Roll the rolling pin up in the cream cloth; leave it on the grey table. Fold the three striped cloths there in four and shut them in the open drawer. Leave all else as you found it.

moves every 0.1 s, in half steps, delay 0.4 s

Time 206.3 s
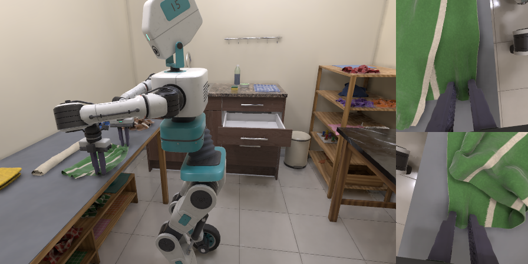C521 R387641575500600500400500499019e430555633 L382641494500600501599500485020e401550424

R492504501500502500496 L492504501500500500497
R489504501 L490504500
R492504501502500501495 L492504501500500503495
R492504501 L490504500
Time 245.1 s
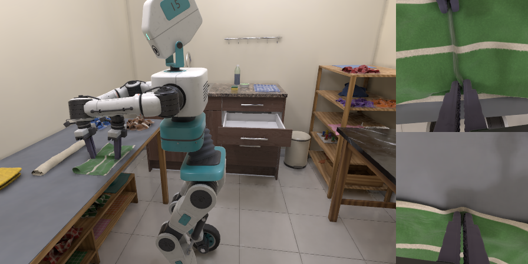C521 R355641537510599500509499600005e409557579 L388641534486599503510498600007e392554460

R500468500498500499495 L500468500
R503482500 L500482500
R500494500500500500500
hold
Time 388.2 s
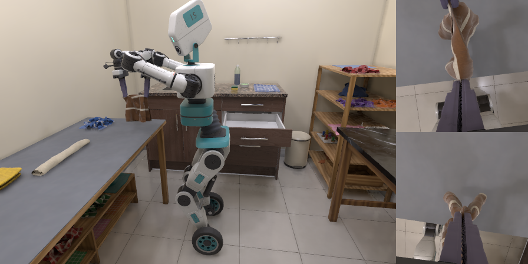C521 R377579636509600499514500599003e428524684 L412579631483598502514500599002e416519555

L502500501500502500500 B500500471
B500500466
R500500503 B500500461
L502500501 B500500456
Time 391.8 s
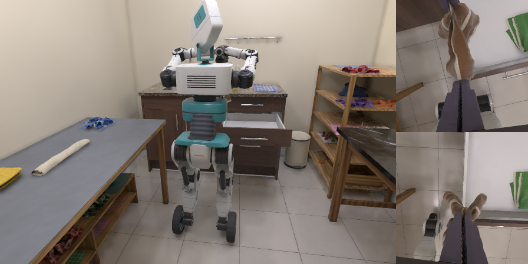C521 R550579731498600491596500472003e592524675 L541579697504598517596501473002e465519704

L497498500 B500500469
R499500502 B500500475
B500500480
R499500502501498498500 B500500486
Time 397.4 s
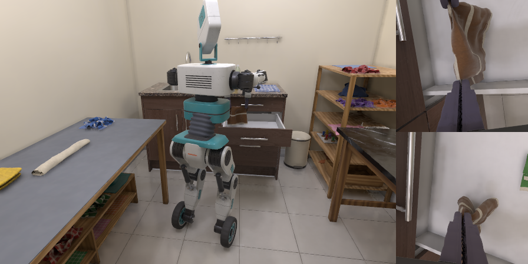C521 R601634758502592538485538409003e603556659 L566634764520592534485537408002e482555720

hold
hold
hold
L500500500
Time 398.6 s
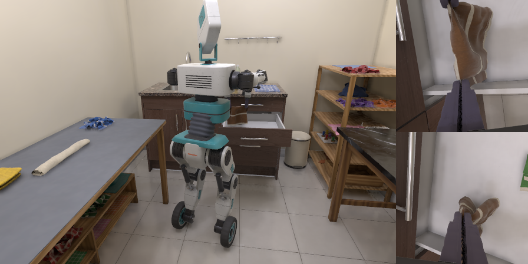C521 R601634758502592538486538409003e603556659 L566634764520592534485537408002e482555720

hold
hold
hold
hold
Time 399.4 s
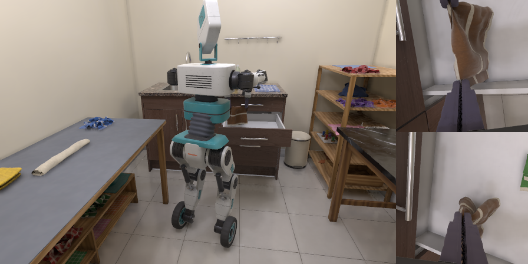C521 R601634758502592538486538409003e603556659 L566634764520592534485537408002e482555720

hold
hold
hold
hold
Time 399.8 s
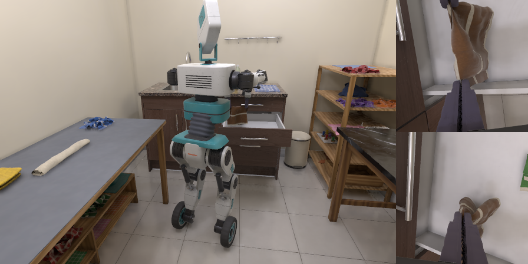C521 R601634758502592538486538409003e603556659 L566634764520592534485537408002e482555720

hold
R499514494498502499500 L499514494
R499528489 L499528489
R498534486500500500500 L497532485
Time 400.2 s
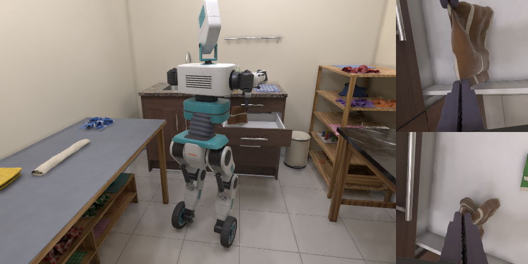C521 R601634758502592538486538409003e603556659 L566634764520592534485537408002e482555720

R498528483 L496528482
R497522475 L496522476
R496516466 L495516468e493496502
R495514461 L493514461
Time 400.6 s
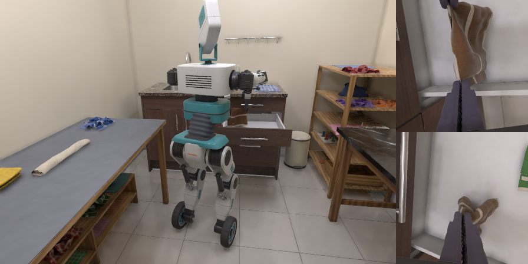C521 R600637757503593537485538408003e603557659 L566637763520592534485537408002e482556720

R494514459 L492512458
R494512457 L491514457
R492510453e530478475 L490514454
R491512450 L491512450
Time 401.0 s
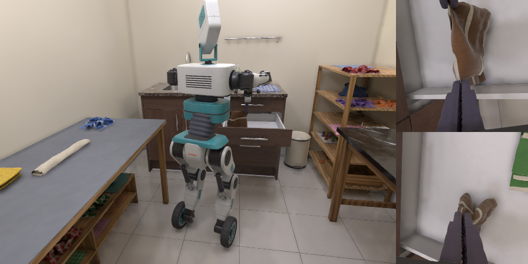C521 R600643750503592538485538409003e609557655 L565643756520592535485538409002e481557721

R493512448 L491510450
R492510445 L491510447
R491506450 L491506450
R495504468 L495504468
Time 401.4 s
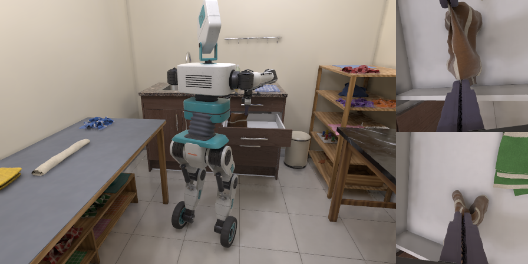C521 R598645742503592538485538409003e616554650 L563645748520592534485538408002e479557721

L497502490499500502500
hold
R500500500 L500500500
hold
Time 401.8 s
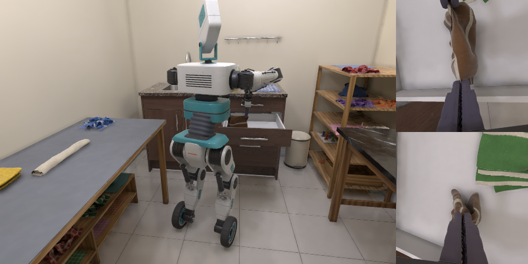C521 R596647729503592538485538409003e622551644 L561647735520592535485538409002e478558721

hold
R498516483497500500500 L496516482499500502500
R496534466494500501500 L493532467497500500500
R494540459494500501500 L493540461494500501500
R494538462494500501500 L494538462494500501500
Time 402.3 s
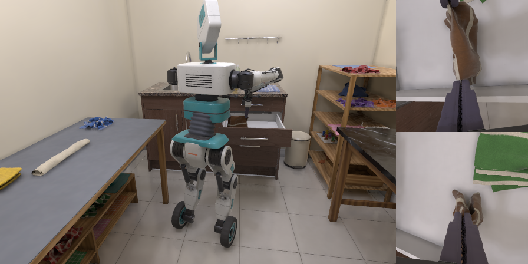C521 R596647729503593538485538409003e623551643 L561647735520592534485537408002e479558721

R494536462494500501500 L494536462494500501500
R496536463494500501500 L494534462494502501500
R493534464494500501500 L493534464493500502500
R494532465494500501500 L494534465493500502500
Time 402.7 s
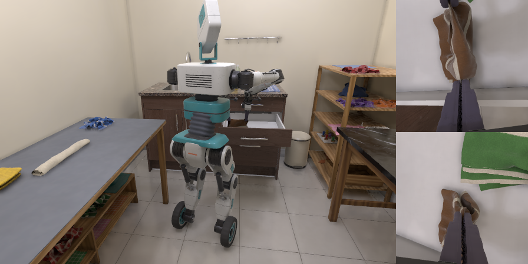C521 R595654722502594535485534407003e624553642 L560654728519593531485534407002e479561721

R494532465492500501500e500508500 L493532467493500502500
R496532466492500501500e499508502 L493530467492500501500e504514495
R495528471492500501500 L493530467492500501500e505512494
R495530468492500501500 L495528471493500502500
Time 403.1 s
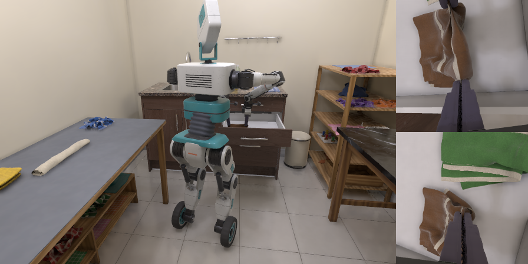C521 R593661714501595531485531406003e625556640 L559662720518594527485530406002e480566719

R495528471493500502500e504526488 L495528471493500502500
R495526471493500502500e507530485 L494526472492500501500
R497520475490500500500e502522491 L495520473490500500500
R498516480489500501500e496514502 L496514479489500501500
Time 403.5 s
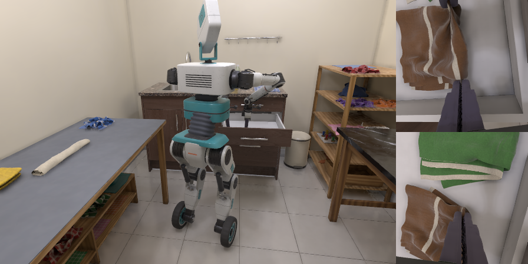C521 R592668707501597525485525404003e625558640 L558668713518596522484525404002e481570718

R498514483486500502500e491502511 L497512485488500503500
R498512483486500502500e490502513 L497512485488500503500
R498510483486500502500 L495512483486500502500
R496512482486500502500 L496512482485500503500
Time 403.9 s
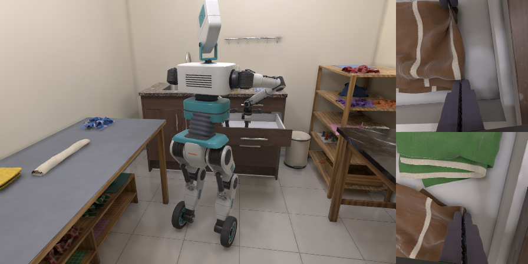C521 R591673701500598519485518403003e626564637 L557673707517597515484518403002e481574717

R497512485486500502500 L497510485485500503500
R498510486486500502500 L499508489486500502500
R497506490490500503500 L498504493492500501500
R500502497
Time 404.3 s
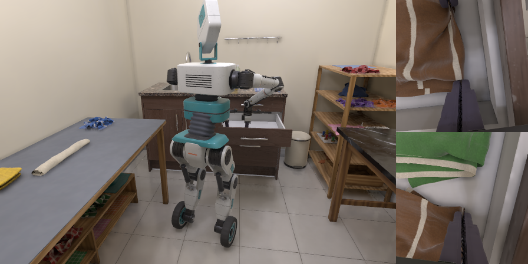C521 R591676698498600510484509402003e624565639 L556676704515599507484509402002e481575716

L500500500
hold
hold
R502500501500500500507 L500500500500500500510
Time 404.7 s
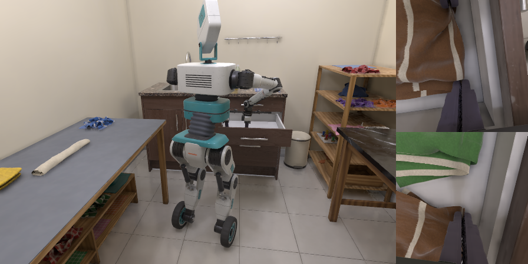C521 R590677695496600501484500401003e622566641 L556677701514599497484500401002e480577716

R502500501500500500515 L500498503500500500516
R500500503
R502496504498500499518 L501496506500500500518
R501486506 L501486506
R499474507 L501474506500500500503
R499462507 L502462504
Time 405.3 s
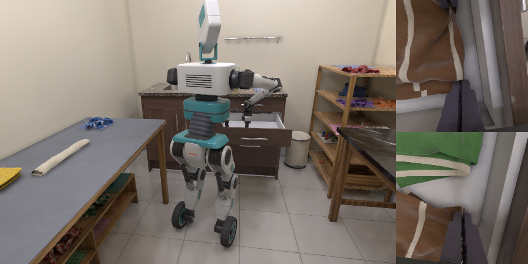C521 R590677696496600501484500401003e622566641 L556677701514599498484500401002e480577716

R501452508 L502452507e496466512
R503442510 L501442508
R501434508 L503434510
R501424511 L501424511
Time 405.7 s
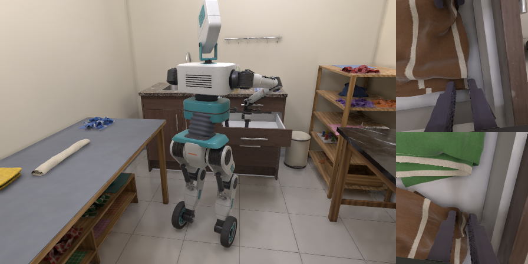C521 R591673697496600500484500401021e622565642 L556673702514599498484500401022e479576717

R502414514 L503416512
R502408514500500500500 L502408514
R502404514 L503404512e493446509
R503404512 L503404512e494442508
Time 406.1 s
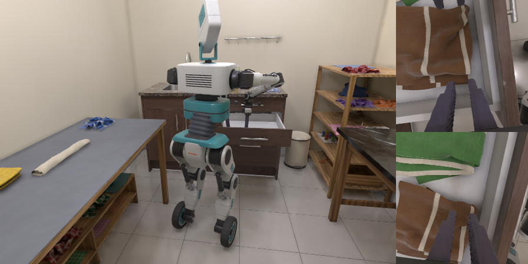C521 R591660699497600500484500401021e625558641 L556660704514599498484500401022e478568719

R501408511 L503406512
R501416511e496454499 L501414511
R501422511 L501424511
R501438508 L503440510
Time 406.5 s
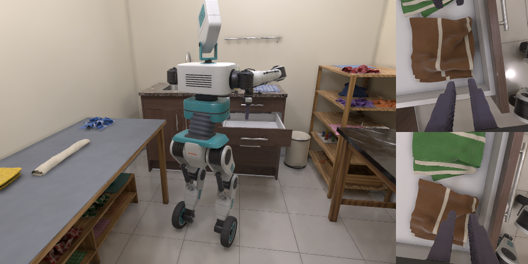C521 R592639702497600501484500401021e626548639 L557639707514599498484500401022e475558722

R501454508 L501454508
R501476506 L500474503
hold
hold
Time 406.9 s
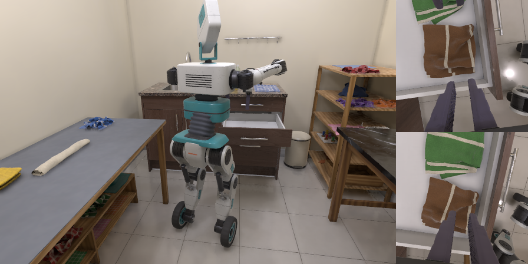C521 R592621704497600501484500401021e626538638 L557621710514599498484500401022e474548723

hold
R500500500
hold
B500500503
B500500508
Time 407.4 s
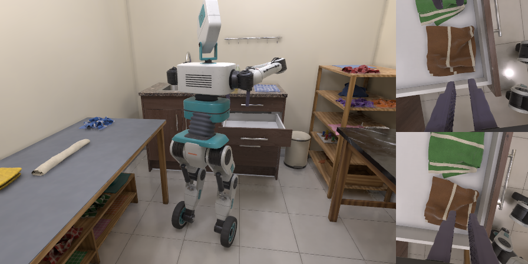C521 R592617705497600500484500401021e626536638 L557617711514599498484500401022e473545723

B500500514
B500500520
L499500502 B500500526
B500500531
B500500537
